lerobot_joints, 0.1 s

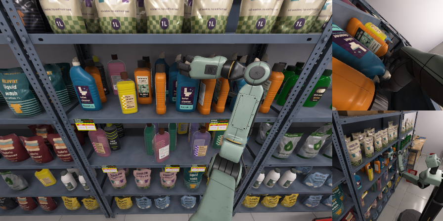R joints 32 65 95 87 -87 -112, 721 -102 1381, 96 29 4, -29 96 0, 53, tips 19 20 149, 30 92 150, 8 92 150, -14 49 79. Torso joints 509. Base. Head 0 31. Camera 120 0 1512, 85 0 -52, 0 -100 0
{"j1.pos": 32.1, "j2.pos": 64.8, "j3.pos": 95.0, "j4.pos": 86.8, "j5.pos": -87.1, "j6.pos": -111.7, "grip.pos": 46, "thumb_x.pos": 19.5, "thumb_y.pos": 20.0, "thumb_z.pos": 148.8, "index_x.pos": 30.5, "index_y.pos": 92.2, "index_z.pos": 149.9, "middle_x.pos": 7.8, "middle_y.pos": 91.7, "middle_z.pos": 149.6, "ring_x.pos": -13.5, "ring_y.pos": 48.7, "ring_z.pos": 79.3, "t1.pos": 509.4, "forward.pos": 0.0, "left.pos": 0.0, "turn_left.pos": 0.0, "pan.pos": 0.0, "tilt.pos": 31.5}

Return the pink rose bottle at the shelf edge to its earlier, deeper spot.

{"j1.pos": 33.2, "j2.pos": 64.0, "j3.pos": 97.5, "j4.pos": 87.7, "j5.pos": -87.6, "j6.pos": -109.9, "grip.pos": 46, "thumb_x.pos": 19.6, "thumb_y.pos": 19.6, "thumb_z.pos": 148.8, "index_x.pos": 30.5, "index_y.pos": 92.0, "index_z.pos": 149.9, "middle_x.pos": 7.7, "middle_y.pos": 91.8, "middle_z.pos": 149.5, "ring_x.pos": -13.5, "ring_y.pos": 48.8, "ring_z.pos": 78.7, "t1.pos": 509.4, "forward.pos": 0.0, "left.pos": 0.0, "turn_left.pos": 0.0, "pan.pos": 0.0, "tilt.pos": 31.5}
